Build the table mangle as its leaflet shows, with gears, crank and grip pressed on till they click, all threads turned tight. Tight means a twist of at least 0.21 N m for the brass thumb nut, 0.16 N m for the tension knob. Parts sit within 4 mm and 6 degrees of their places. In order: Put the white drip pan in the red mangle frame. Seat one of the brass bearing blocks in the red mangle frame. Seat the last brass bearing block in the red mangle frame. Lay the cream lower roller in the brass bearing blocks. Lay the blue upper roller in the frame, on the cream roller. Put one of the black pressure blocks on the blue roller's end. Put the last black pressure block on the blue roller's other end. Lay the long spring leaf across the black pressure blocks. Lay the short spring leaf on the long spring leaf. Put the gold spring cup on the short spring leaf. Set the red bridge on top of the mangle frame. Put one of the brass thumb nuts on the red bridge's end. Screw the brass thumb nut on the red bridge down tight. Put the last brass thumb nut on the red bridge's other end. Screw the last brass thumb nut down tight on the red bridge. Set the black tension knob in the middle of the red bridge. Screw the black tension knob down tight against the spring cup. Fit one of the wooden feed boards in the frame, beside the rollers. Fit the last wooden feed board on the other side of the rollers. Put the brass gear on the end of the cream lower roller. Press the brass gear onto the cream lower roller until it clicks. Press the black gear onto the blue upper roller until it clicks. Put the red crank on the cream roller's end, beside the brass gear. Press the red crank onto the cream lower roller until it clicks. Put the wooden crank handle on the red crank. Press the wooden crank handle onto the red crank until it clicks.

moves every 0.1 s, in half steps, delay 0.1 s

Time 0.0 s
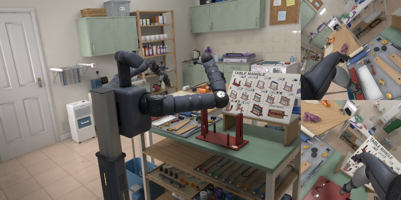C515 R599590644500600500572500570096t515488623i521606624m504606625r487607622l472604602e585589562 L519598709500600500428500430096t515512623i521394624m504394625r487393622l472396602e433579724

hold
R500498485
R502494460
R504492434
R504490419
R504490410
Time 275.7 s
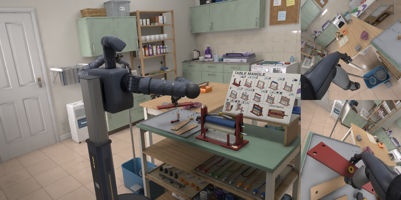C515 R539630693502600501485499599049t515520624i523584626m506584626r490542556l478542551e553581590 L441577774500600500426500433075t515498625i524408625m506408626r490460566l479460559e353569764

R562452418498528499500e469470419
R562452418499530497500e465474424
R562454418501530498500e461474424
R562456418500530500500e459476432
R560456415498530499500e458480441
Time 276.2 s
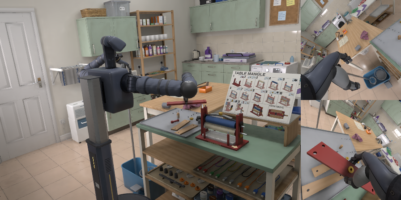C515 R557620671503600500512500599049t515520624i523584626m506584626r490542556l478542551e544574568 L441577774499600500426500433075t515498625i524408625m506408626r490460566l479460559e353569764

R560458415498530499500e458482445
R560460415500530500500
R560462415501530498500
R561464413501530498500
R561468413500530500500
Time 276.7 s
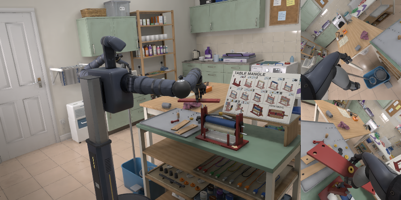C515 R574611649503600499539500592049t515520624i523584626m506584626r490542556l478542551e533569554 L441577774500600500426500433075t515498625i524408625m506408626r490460566l479460559e353569764

R559470412502528501500
R559476414502528501500
R555482417500528500500e481498483
R549490427500524500500e486504487
R540496441502520501500
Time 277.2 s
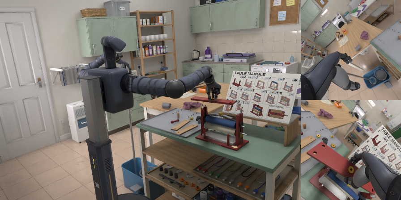C515 R591607625501600499563500578049t515520624i523584626m506584626r490542556l478542551e525567546 L441577774500600500426500433075t515498625i524408625m506408626r490460566l479460559e353569764

R531508452502518501500
R522516464500516500500
R511508481
hold
R495488502
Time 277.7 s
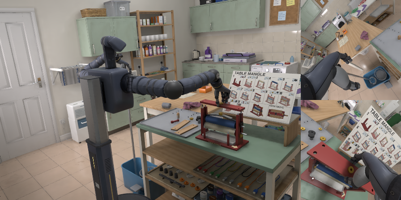C515 R600611613499600500574501568049t515520624i523584626m506584626r490542556l478542551e523567545 L441577774499600500426500433075t515498625i524408625m506408626r490460566l479460559e353569764

hold
hold
hold
R496488500
R495486502
